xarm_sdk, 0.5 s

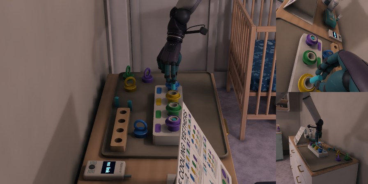R 561 22 145, 0 0 -100, 42 91 0, 8, tips 16 35 124, 24 58 125, 6 57 125, -10 43 56, -22 42 51. Base. Camera 665 1368 839, 2 -87 -48, -100 0 -4
arm.set_servo_cartesian([560.8, 22.2, 144.7, -179.9, -0.2, 155.3])
arm.set_gripper_position(70)
arm.move_thumb(15.6, 34.9, 124.5)
arm.move_index(24.3, 58.3, 124.9)
arm.move_middle(6.2, 57.1, 125.5)
arm.move_ring(-10.5, 42.5, 55.8)
arm.move_little(-21.9, 42.0, 50.8)
base.move(0.0, 0.0, 0.0)

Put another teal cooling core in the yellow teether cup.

arm.set_servo_cartesian([561.7, 20.6, 127.5, -179.9, -0.2, 155.4])
arm.set_gripper_position(0)
arm.move_thumb(15.7, 44.4, 121.5)
arm.move_index(23.2, 53.6, 123.3)
arm.move_middle(5.8, 51.3, 123.3)
arm.move_ring(-10.7, 42.4, 55.7)
arm.move_little(-21.5, 41.9, 50.8)
base.move(-0.1, 0.1, 0.0)
